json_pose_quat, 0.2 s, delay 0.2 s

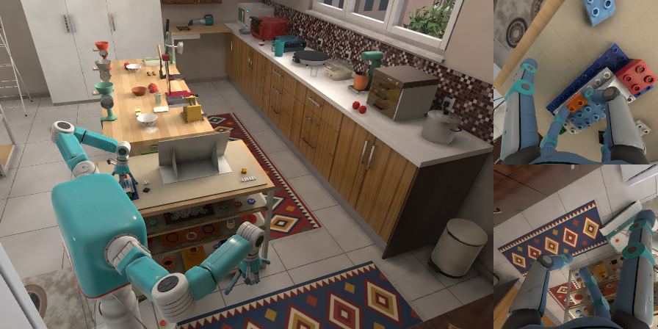R 360 -515 230, 1 0 -100, -7 100 0, 18, tips 0 -15 123, 95 0 110, 0 16 123, -96 0 108. L 240 478 65, -24 -2 -97, 22 97 -7, 25, tips 0 19 122, 75 0 122, 0 -20 122, -83 0 119. Base. Camera -109 -1070 1202, 51 65 -56, 80 -60 4
{"right": {"position": [0.360, -0.515, 0.230], "rotation": [0.003, -0.035, 0.999, -0.001], "gripper": 0.018, "thumb": [0.000, -0.015, 0.123], "index": [0.095, 0.000, 0.110], "middle": [0.000, 0.016, 0.123], "ring": [-0.096, 0.000, 0.108]}, "left": {"position": [0.240, 0.478, 0.065], "rotation": [0.117, -0.115, -0.986, 0.024], "gripper": 0.025, "thumb": [0.000, 0.019, 0.122], "index": [0.075, 0.000, 0.122], "middle": [0.000, -0.020, 0.122], "ring": [-0.083, 0.000, 0.119]}, "base": [0.000, 0.000, 0.000]}

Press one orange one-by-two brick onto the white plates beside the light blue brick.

{"right": {"position": [0.360, -0.516, 0.230], "gripper": 0.019, "thumb": [0.000, -0.016, 0.123], "index": [0.097, 0.000, 0.108], "ring": [-0.096, 0.000, 0.109]}, "left": {"position": [0.240, 0.479, 0.053], "gripper": 0.010, "thumb": [0.000, -0.004, 0.109], "middle": [0.000, 0.012, 0.101], "ring": [-0.085, 0.000, 0.117]}}
